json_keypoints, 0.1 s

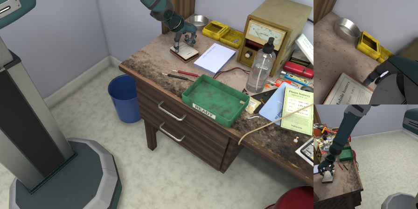R 272 652 35, -1 0 -100, 34 94 0, 41, tips 15 6 125, 16 79 125, 6 45 63. Camera 768 -56 685, -45 46 -76, 75 66 -5
{"arm": {"points": [273.2, 652.2, 154.8, 261.4, 623.6, 34.9, 282.5, 681.1, 34.8], "thumb": [15.4, 5.7, 125.1], "index": [15.6, 79.1, 125.2], "middle": [6.2, 44.9, 63.0]}}

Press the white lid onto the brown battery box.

{"arm": {"points": [273.1, 652.3, 149.9, 264.0, 630.9, 29.9, 279.9, 674.3, 29.9], "thumb": [16.1, 13.6, 125.3], "index": [16.3, 70.3, 124.2], "middle": [6.2, 44.9, 62.9]}}
